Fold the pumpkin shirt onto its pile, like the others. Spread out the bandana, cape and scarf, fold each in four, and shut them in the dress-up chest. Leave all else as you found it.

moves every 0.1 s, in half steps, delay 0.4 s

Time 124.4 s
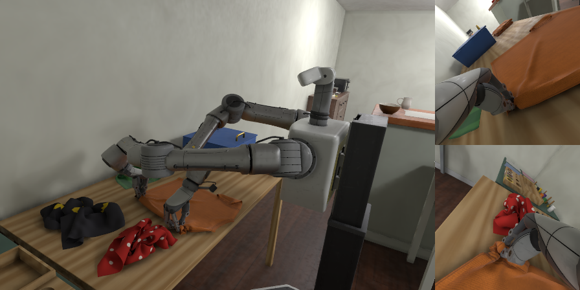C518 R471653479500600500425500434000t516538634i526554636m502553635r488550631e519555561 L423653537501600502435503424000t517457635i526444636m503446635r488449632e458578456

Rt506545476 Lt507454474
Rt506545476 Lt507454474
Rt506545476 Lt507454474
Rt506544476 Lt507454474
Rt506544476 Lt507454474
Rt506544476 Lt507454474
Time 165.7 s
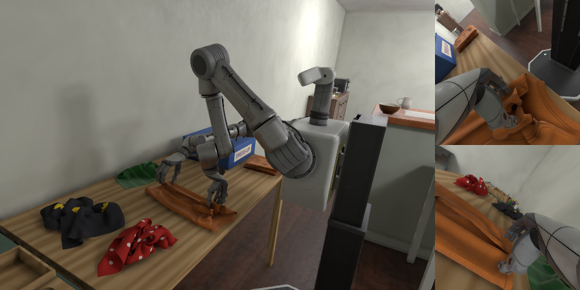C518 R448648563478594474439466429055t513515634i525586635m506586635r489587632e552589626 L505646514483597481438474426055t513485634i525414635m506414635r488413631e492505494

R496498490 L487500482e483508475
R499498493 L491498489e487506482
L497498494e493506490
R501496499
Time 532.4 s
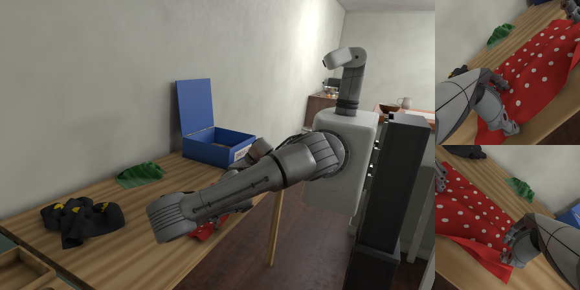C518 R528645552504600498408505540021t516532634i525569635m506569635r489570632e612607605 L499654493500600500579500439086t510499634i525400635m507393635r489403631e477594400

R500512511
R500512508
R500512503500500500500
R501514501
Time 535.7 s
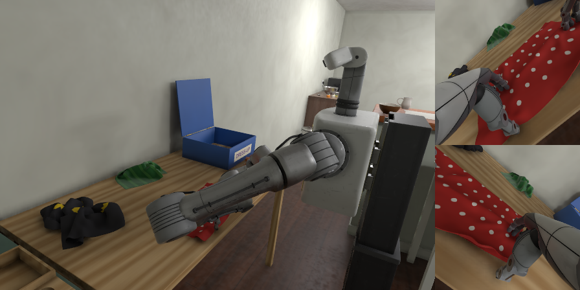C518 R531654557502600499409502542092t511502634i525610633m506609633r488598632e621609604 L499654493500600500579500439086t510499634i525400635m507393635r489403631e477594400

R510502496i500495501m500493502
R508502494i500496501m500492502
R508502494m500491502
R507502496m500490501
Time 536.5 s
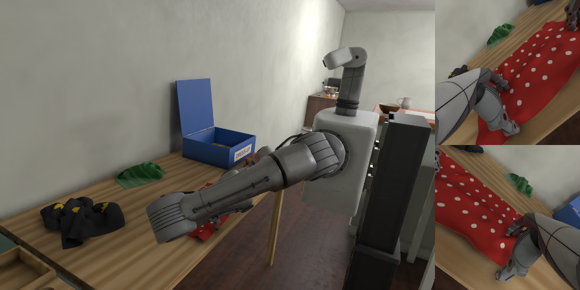C518 R533654555501600500409501542089t510500634i525601636m507609635r488603632e623610604 L499654493500600500579500439086t510499634i525400635m507393635r489403631e477594400

R507504496
hold
hold
Rm500497500
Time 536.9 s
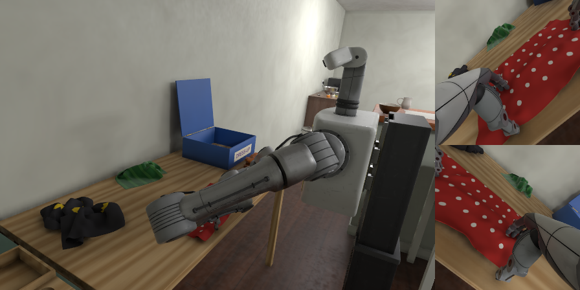C518 R534654555500600499409500542086t510500634i525601636m506602635r488603632e624610604 L499654493500600500579500439086t510499634i525400635m507393635r489403631e477594400

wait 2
R503490497t501504500i500498500m500495500r500497500 L500488497t500490500i500506500m500506500
R501474499499498496500t501505500i500494499m500494500r500494500 L500474497497502497500t501474499i499515500m500510500
R499458499499494496500t501505500i500491500m500495500r500491500 L499456499497504497500t503459494i499523499m500513499r500501500e484460504
R497448497499492496500t501505500i500496500m500496500r500496500e484490504 L500448500497506497500t503458489i499526496m500517498r500504500
R494452494500488497500t501506500i500496500r500496500e507578445 L499452501497510497500t498514500i501494500m500506500r500506500
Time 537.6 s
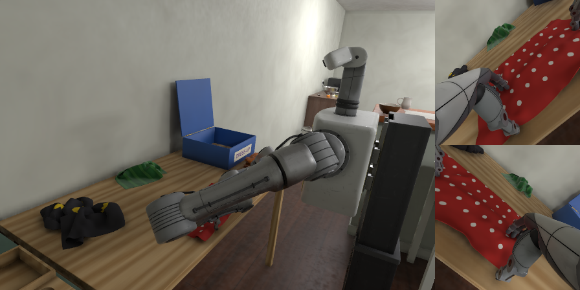C518 R535654555500600500409500542085t510500634i525602636m506600635r488603632e624610603 L499654493500600500579500439086t510499634i525400635m507393635r489403631e477594400

R499474496t500506500i500497500r500495500e517596432 L500474500t495530504i501483501m500499501r500503500
Rt500501500i501500500r500500499e511550460
Rt500501500i500499500r500500499 Li500494500
R500500500500500500500r500501500
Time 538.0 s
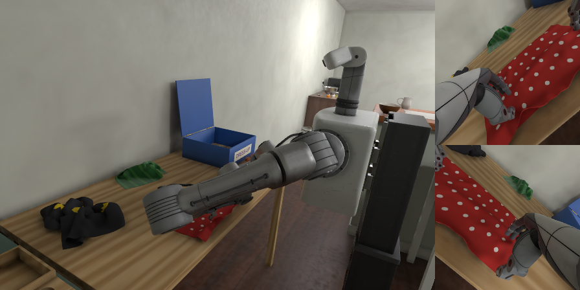C518 R535646555503600499408503539072t511506634i525594635m506594635r488595632e622607605 L498646493502600498578498437027t517460630i524425634m507409634r489404631e474587400

hold
hold
R501494496500496500500e501522482 L499494501500506500500
R500490494500490500500e505546458 L494490503500510500500
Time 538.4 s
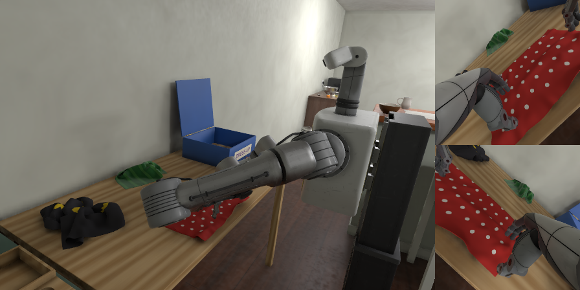C518 R534643554503600499406504535067t512510634i525593635m506592635r488593631e624619596 L498643493502600497576496435064t512489634i525408635m507409635r489408631e473584400

R499486496500484500500e502570429 L489486506500516500500
R499484493501480501500e497580410 L487484507500520500500
R499484490501478501500e484578400 L484482510500524500500
R496482490503476500500e473566403 L483480511503528500500
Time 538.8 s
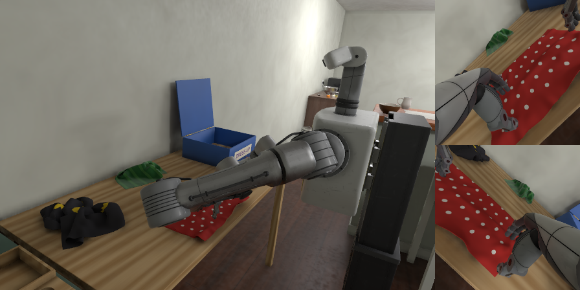C518 R534643554504600498406504534066t512510634i525592635m506592635r489593631e624621595 L498643494502600497575496434065t512490634i525408635m507408635r489408631e473583400

R494484489501474499500e466550415 L482482513503528500500
R494484486500474500500e464534434 L482482513500528500500
R493484484501474501500e466520458 L486484514500528500500
R494484483501474501500e470508479 L485484516501528499500
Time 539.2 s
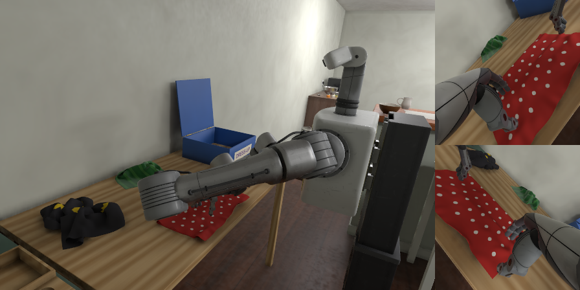C518 R533640553503600498402503521066t512510634i525592635m506592635r489593631e624636578 L495640495502600496565496424065t512490634i525408635m507408635r489408631e472577398

R494486483500474500500e476498499 L485486516501528499500
R493488484500474500500e480492511 L486486514501528499500
R491490483500474500500 L486488514500526500500
R493492482500474500500 L486492514501526501500
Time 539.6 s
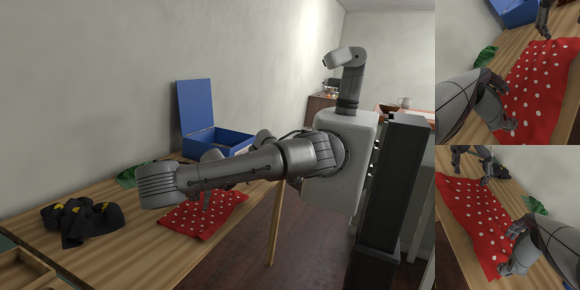C518 R532637550503600499400503502066t512510634i525592635m506592635r489593631e618644563 L491637498501600496547496412065t512490634i525408635m507408635r489408631e471569396

R491494480500474500500e489482531 L487494516501528501500
R491496480500474500500e495474545 L487494516501528499500
R491496480499474501500e493476538 L487496518501526499500
R493498479499474501500 L486498520501524499500
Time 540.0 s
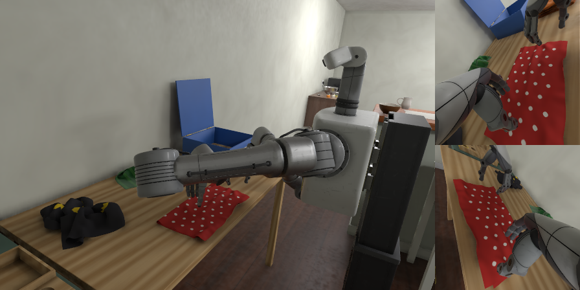C518 R530634547503600501402503483066t512510634i525592635m506592635r489593631e613643565 L488634501501600496528496404065t512490634i525408635m507408635r489408631e470562396

R491500475499474501500 L489498523503524500500
R490500473499472501500 L489498526501524501500
R489500472497472503500 L492500528501524501500
R489500469497472503500 L493502533500524500500
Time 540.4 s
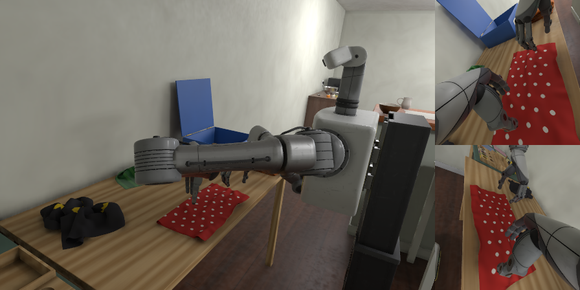C518 R528633543503600502407504464066t512510634i525592635m506592635r489593631e611639572 L484634505500600497509497400065t512490634i525408635m507408635r489408631e469556398

R489502466497472500500 L495502534501524499500
R487502465499472501500 L496500535503524500500
R487504465499472501500 L499502535503522500500
R487504465497472503500 L502502535500524500500
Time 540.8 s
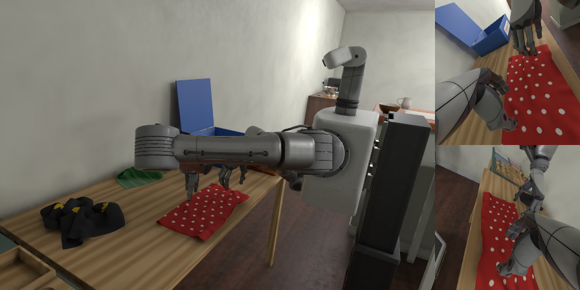C518 R525634537502600502416503446066t512510634i525592635m506592635r489593631e608637574 L482634510500600498490498400065t512490634i525408635m507408635r489408631e468551405

R484504465497472503500e469496492 L504504535500524500500e500478562
R484506465499474501500 L507504535501524501500e500496554
R483512463499478501500 L511512531501520501500e500512542
R484520462499482501500 L513520527500516500500
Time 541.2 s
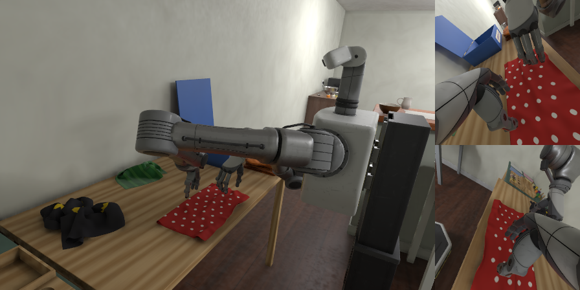C518 R522635530501600501429502430066t512510634i525592635m506592635r489593631e602635574 L480635518500600499473499404065t512490634i525408635m507408635r489408631e467545416

R484530465500488500500 L513530527500512500500
R484536468500492500500 L514536525500508500500
R487536473499494501500 L513536521501506501500
R491528480499496501500 L510528516501504501500
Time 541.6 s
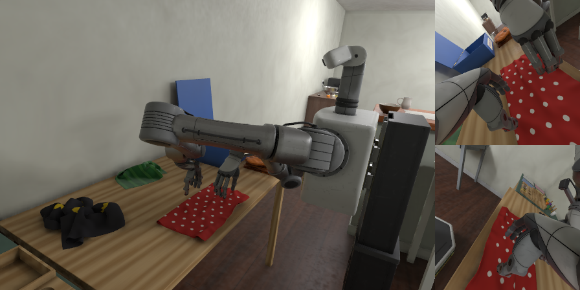C518 R519637522500600500443500418066t512510634i525592635m506592635r489593631e596635572 L481636525500600500457500409065t512490634i525408635m507408635r489408631e467543427

R497516489 L509514508
hold
L503498500
hold
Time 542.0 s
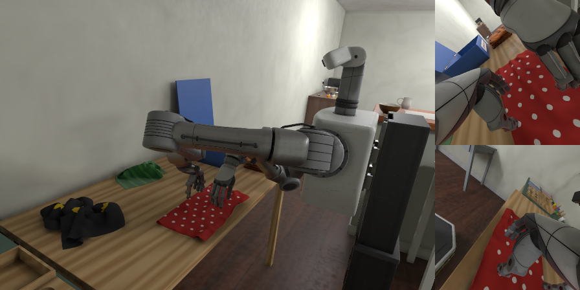C518 R515644516500600500449500414066t512510634i525592635m506592635r489593631e594636569 L483644531500600500451500413065t512490634i525408635m507408635r489408631e467550433

hold
Re495470545
R501498499e488436589
Rt500499500e484414608
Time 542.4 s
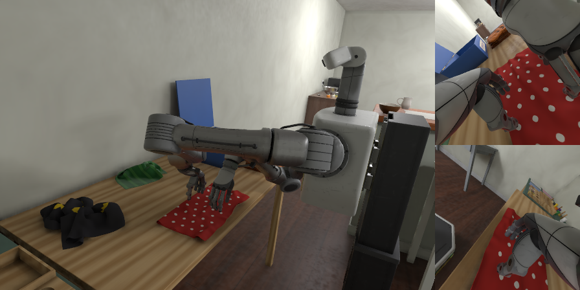C518 R514646514500600500450500413066t512510634i525592635m506592635r489593631e594637568 L484646532500600500450500413065t512490634i525408635m507408635r489408631e467552435

Re481404599
Re476398589
Re474394578
Re469392565
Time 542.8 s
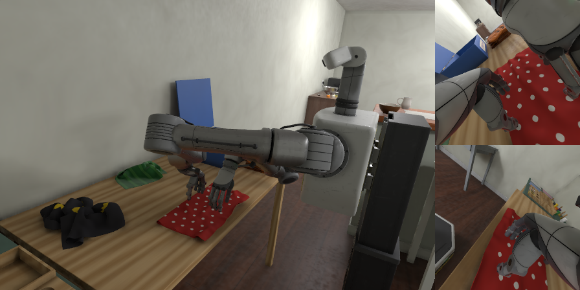C518 R514646514500600500450500413066t512510634i525592635m506592635r489593631e593631577 L484646532500600500451500413065t512490634i525408635m507408635r489408631e467552435

Re466388554
Re466392543
Re463394531
Re469414520
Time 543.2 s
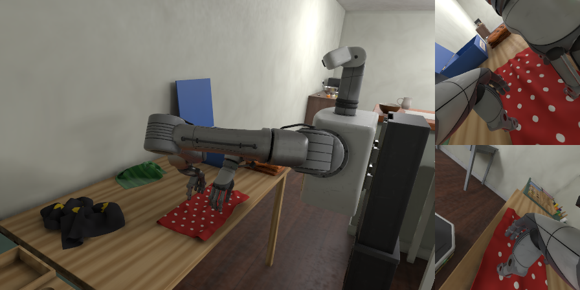C518 R514646514500600501450500413066t512510634i525592635m506592635r489593631e588611595 L484646532500600500451500413065t512490634i525408635m507408635r489408631e467552435

hold
hold
hold
R501504501 L501504499
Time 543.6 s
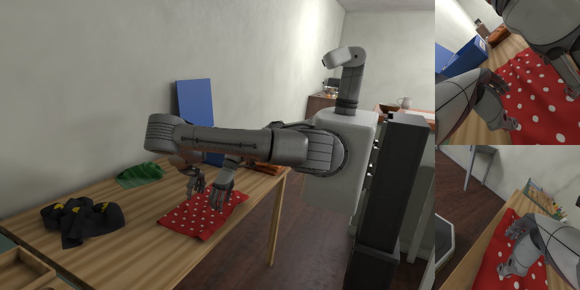C518 R514646514500600500450500413066t512510634i525592635m506592635r489593631e581589604 L484646532500600500451500413065t512490634i525408635m507408635r489408631e467552435

R501510501 L501510499
R500514500 L503514497
R501516499 L504516499
R501516499 L504516499
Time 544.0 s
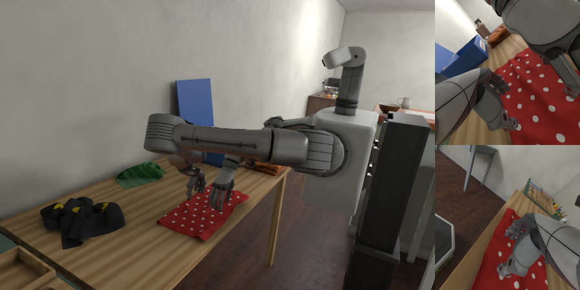C518 R514646514500600500450500413066t512510634i525592635m506592635r489593631e579583605 L484646532500600500450500413065t512490634i525408635m507408635r489408631e467552435

R503516500500498500500 L503516497e501512507
R503514500 L501514499e501512507
R501512499 L501512499e501510507
hold
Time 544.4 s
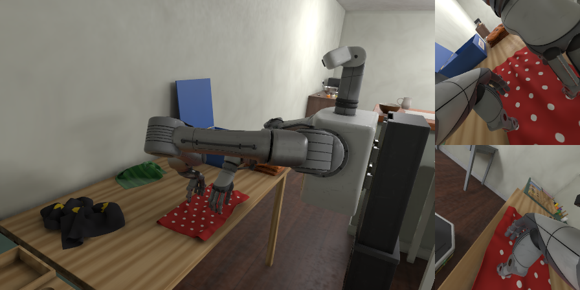C518 R514649515500600500450500413066t512510634i525592635m506592635r489593631e580585605 L484649532500600500450500413065t512490634i525408635m507408635r489408631e467554435

L501500499
R501498499
hold
hold
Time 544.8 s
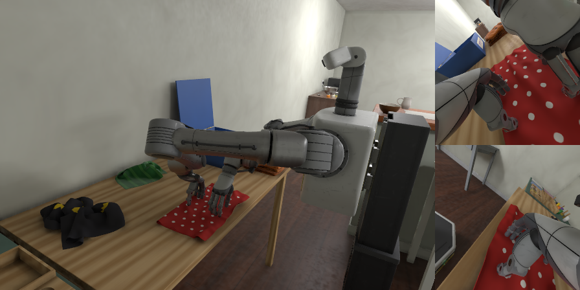C518 R514652515500600500451500413066t512510634i525592635m506592635r489593631e580587604 L484652532500600500451500413065t512490634i525408635m507408635r489408631e467556436

R501502499 L503502500
L503504500
L503506497
R501500499 L503506497
R501502499
hold
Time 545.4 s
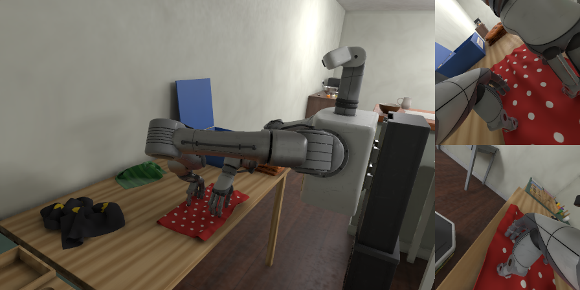C518 R514653515500600500451500413066t512510634i525592635m506592635r489593631e580587604 L484653532500600500451500413065t512490634i525408635m507408635r489408631e467556437

L501504499
R501500499
Lm500499501
hold
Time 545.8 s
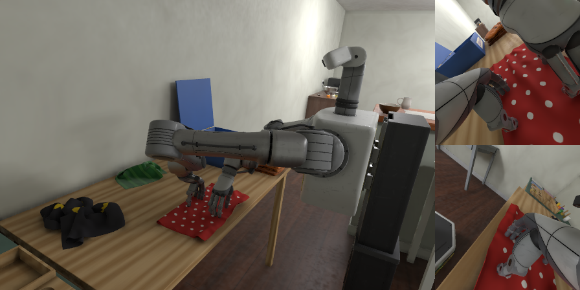C518 R514653515500600500451500413066t512510634i525592635m506592635r489593631e580587604 L484654532500600500451500413065t512490634i525408635m507408635r489408631e467557437

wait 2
Rt501504500i500496500m500497500r500497500 Lt501496500i500504500m500503500r500504500
R501500501t501508500i500493500m500493500r500493500 Lt501492500i500508500m500507500r500507500
Rt502510500i500490500m500490500r500490500 Lt502489500i500511500m500510500r500510500
R501500499t502511500i500489500m500489500r500489500 Lt502488500i500512500m500512500r500511500
Rt502510500i500489500m500489500r500489500 L503504497t502490500i500511500m500511500r500510500
Rt500507499i500496499m500498499r500495500 Lt500494500i500504500m500501500r500505500
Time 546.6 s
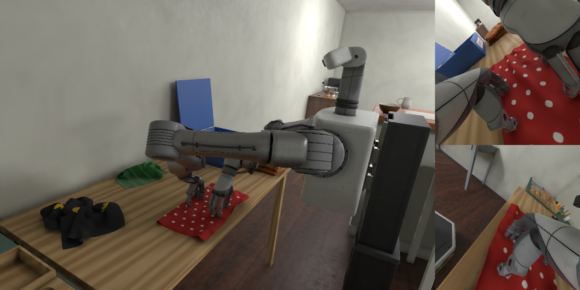C518 R514653515500600500451500413062t512512634i525590635m506590635r489591631e580588604 L484654532500600501450501413063t512489634i525410635m507409635r489410631e467557436

Rt502523494i499487497m500494498r500495500 Lt502477494i499513497m500505498r500504500
Rt504536487i498479494m500489497r500496500 Lt504462487i498522494m499511497r500504500
Rt503534487i498479494m500488497 Lt504463485i498523493m499513497r500504500
Rt500517493i499488496m500491498r500495500 Lt501482493i499513496m500509498r500506500
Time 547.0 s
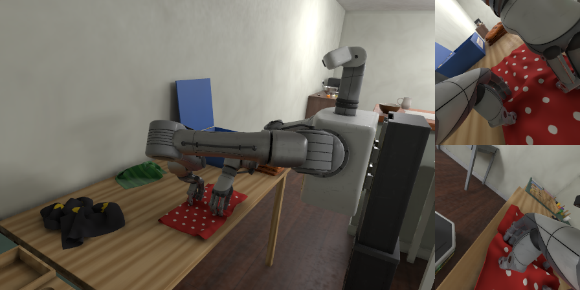C518 R514654515500600500451500413037t514524634i525577635m506577635r489577631e580588604 L484654532500600501451500413038t514477634i525422635m507423635r489423631e467557437

Rt499506499i499492498m500496500r500493500 Lt499494499i499508499m500504500r500506500
Rt498499502i500495500m500499501 Lt498501502i500505500m500502501r500506500
Rt498495503i500496500m500499501r500495500 Lt498505503i500503500m500502501r500505500
Rt498493503i500497500m500499501r500496500 Lt498506503i501502500r500505500
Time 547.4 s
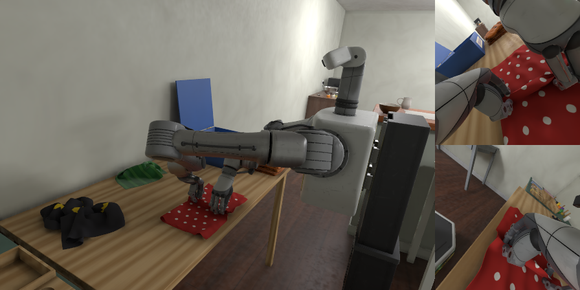C518 R514654515500600500451500413000t519549627i524565632m506567632r489573631e580588604 L484654532500600500451500413001t519451627i524435632m506432632r489427631e467557437

Rt498493503i500499500r500496500 Lt498507503i500500501m500501501r500504500
Rt498494503i501501501m500500501 Lt498506502m500500501r500503500
Rt498495502i501502501 Lt499505502r500503500
Rr500498500 Li501498501
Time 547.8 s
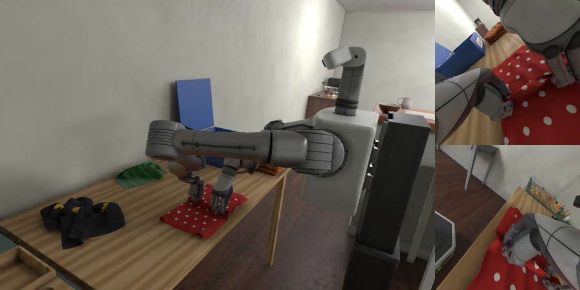C518 R514654515500600500451500413003t518546630i524563634m506566633r489565632e580588604 L484654532500600500451500413003t518454630i524437633m506434634r489434631e467557437

Lt499503501
Rt499498501
L503504497t499503501r500502500
Ri500501501
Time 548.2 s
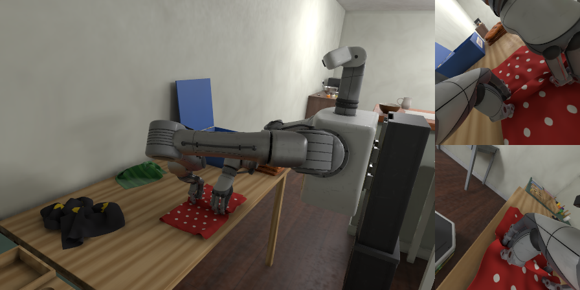C518 R514654515500600500451500413010t517538633i525564634m506566635r489562632e580588604 L484654532500600500451500413008t517461633i524438634m506435634r489438632e467557437

Rr500499500 Lt499503501m500499501
hold
Ri500499500m500499501 Lm500500501
hold
Rt500498500i500501500m500500501 Lt500497499i500501500m500501500
R501494499501502501500t498491501i500509501m500509501r500510501 Lt501484494i499509497m500505498
R501488499t497480501i500521501m500520501r500518501 Lt503470486i498516493m500509496
R501480499t496476500i500525500m500524500r500529500 Lt504466482i497519492m500510496
R501476499i500518499m500517499r500522499 Lt504468483i497518492
R501476499m500509499r500514499 Lt504468483i497519492m499510496r499502499
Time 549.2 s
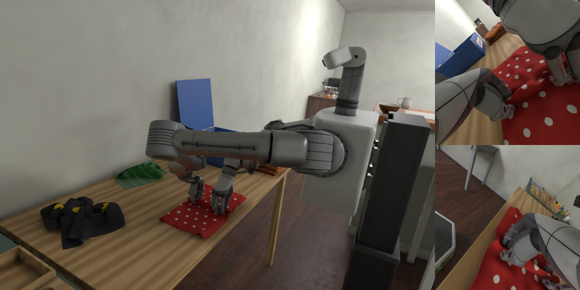C518 R514653515500600500451500413013t516536634i525565635m506565636r489560632e580588604 L484654532500600500451500413007t517461633i524438634m506436634r489440632e467557437

R501476499r500505499 Lt504467482i498521491m499511496r499503499
R500478500 Lt504467482
R500480500 Lt504467481i501522490
R501484499 Lt504466482m499512495r500502500
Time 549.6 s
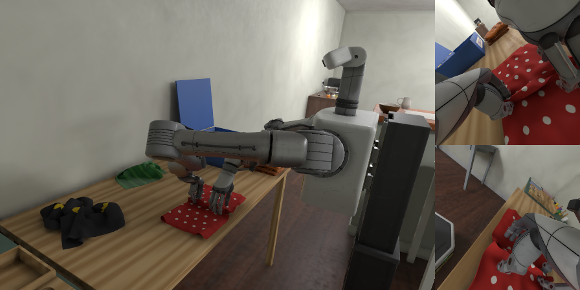C518 R514649515499600500450500413062t512512634i525590635m506590636r489590632e580586605 L484654532500600500451500413000t518456632i523440634m507438634r489440632e467557437

R501488499 Lt504466481
Lt504466481
Lt504466481i497523489m500512494r501502500
Lt504466481
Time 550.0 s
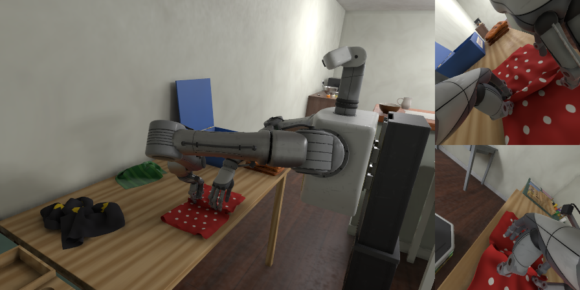C518 R514645515499600500450500413066t512510634i525592635m506592636r489593631e579583605 L484654532500600500451500413000t518455632i525440635m506439635r488442631e467557437

Lt504466481i497523489r500501500
L501504499t504466481
R501498499 L501498499t504466481
L503492497t504466481m500512494
R501496499501500499500 L503484497t504466481
R501494499 L501476499500502500500t504466481
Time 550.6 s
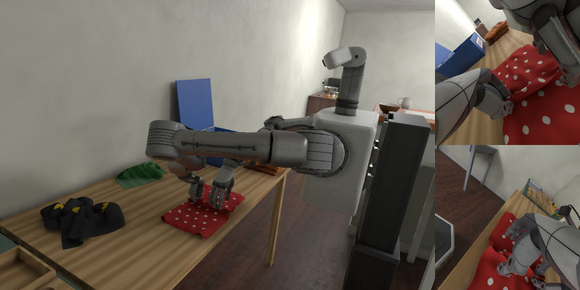C518 R514644515499600500450500413066t512510634i525592635m506592636r489593631e579582606 L484654532500600500450500413000t518455632i523440635m505440635r489444632e467557437

L501474499t504466481r500501500
R503496497 L501476499t504466481
R501496499 L501478499t504466481
R501496499499500499500 L501482499t504466481
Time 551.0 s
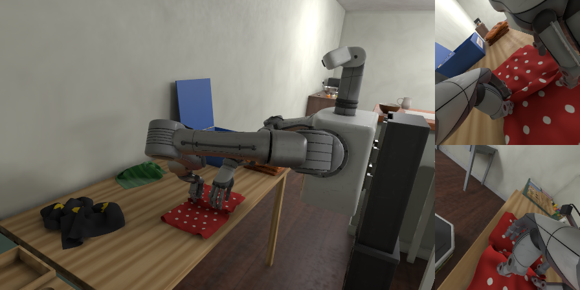C518 R514644515500600500450500413066t512510634i525592635m506592636r489593631e579582606 L484653532500600500450500413000t518455632i525440635m505440635r488444631e467556436

Lt504466481m500513494
L503496500t504466481
Lt504466481i496524489
Lt504466481
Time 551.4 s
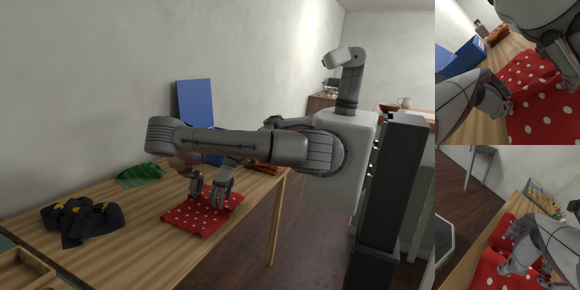C518 R514643515500600501450501413066t512510634i525592635m506592636r489593631e578581606 L484648532500600500450500414000t518454632i525439635m505439635r488445632e467554435

Lt504465481
Lt504465480
R501500499 Lt504465480i497525488m500513494r500501500
R503508500 Lt504465480
R503516500 Lt504465480
R501520501500500503500 L504500499t505464480
R503524503 L504502499t505464480m501513493
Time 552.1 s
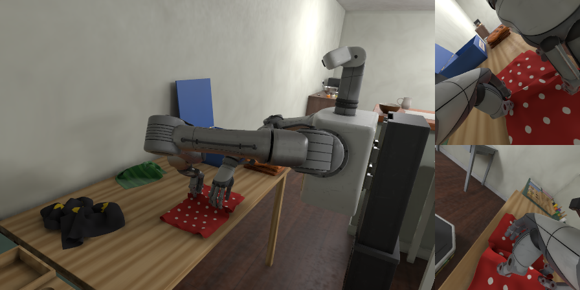C518 R514643515501600500450500413066t512510634i525592635m506592636r489593631e578581606 L484647532500600500450500414000t518454632i524439635m505440635r488445632e467553435

R503526503499500501500 L504502499500498500500t505464480
R503526503499500501500 L501502499t505464480r500501500
R501522501 Lt505464479m498514493
R501518501 L501500499t505464479
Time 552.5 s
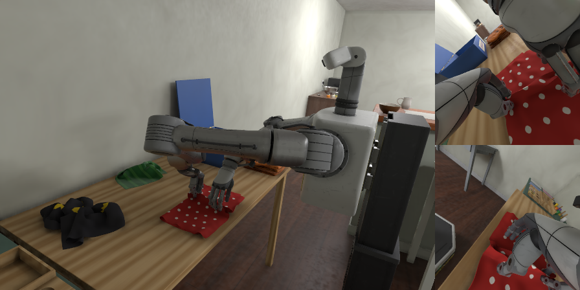C518 R514646515500600500450500413066t512510634i525592635m506592636r489593631e579583605 L484647532500600500450500414000t518455632i524439635m505440635r488446632e467553435

Lt505464479
Lt505464480i496526488
Lt505464480
Lt505465480
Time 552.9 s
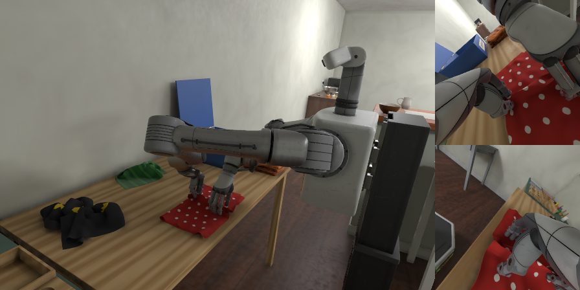C518 R514652516500600499450499413066t512510634i525592635m506592636r489593631e581587605 L484647532500600500451500413000t518454633i524439636m507439636r488446632e467553435

Lt504466480m501511495
R501502499 Lt504466480i493527487r500501500
R501504499499500501500 Lt504466480
R501506499 Lt504466480
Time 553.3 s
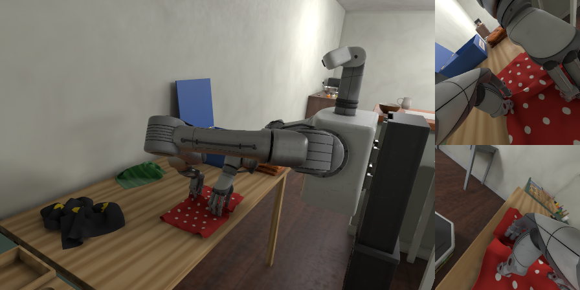C518 R514653516499600499450499413066t512510634i525592635m506592636r489593631e581588605 L484648532500600500451500413000t518452632i526438636m504443634r488447632e467553435

R501504499 Lt504466480m501511494
Lt504466480
Lt504466480
Lt504466480
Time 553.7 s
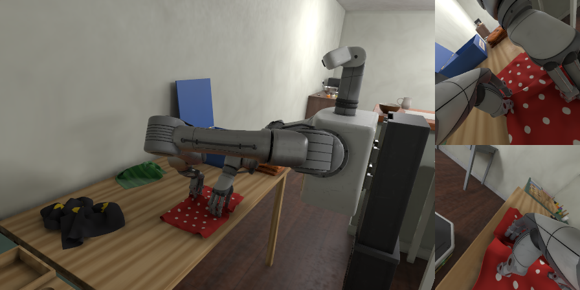C518 R514654516499600499450498413066t512510634i525592635m506592636r489593631e581588605 L484648532500600500451500413000t518452632i527439636m505443635r488448632e467553435

Lt504466480
Rt500502500i500498500m500498500r500498500 Lt504466480
Rt501505500i500495500m500495500r500495500 Lt504466480
R503504500i500494500 Lt504466480
Ri500495500m500495500r500495500 Lt504466480
Rt501505500i500495500m500495500r500495500 Lt504466480
Ri500495500m500495500r500495500 Lt504466480
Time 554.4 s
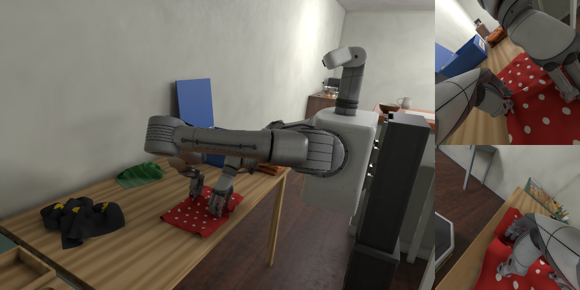C518 R514654516499600499450499413066t512510634i525591635m506592636r489592631e581588605 L484648532500600500451500413000t518452632i527439636m505443635r488448632e467554435

Rt501505500i500495500m500495500r500495500 Lt504466480
Rt501505500i500495500m500495500r500495500 Lt504466480
R503504497497500500500t501505500i500495500m500495500r500495500 Lt504466480
Rt501506500i500495500m500495500r500495500 Lt504466480
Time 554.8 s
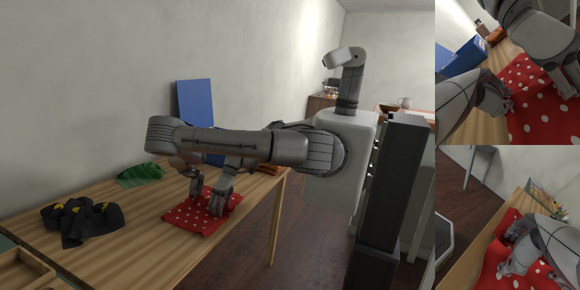C518 R514654516499600499450499413058t512511634i525585635m506586636r489586631e582588605 L484648532500600500451500413000t518452632i527439636m505443635r488448632e467553435

Ri500495500m500494500r500495500 Lt504466480
Rt501506500i500495500m500494500r500495500 Lt504466480
Rt501506500i500495500m500494500r500495500 Lt504466480
Rt501506500i500495500m500494500r500495500 Lt504466480
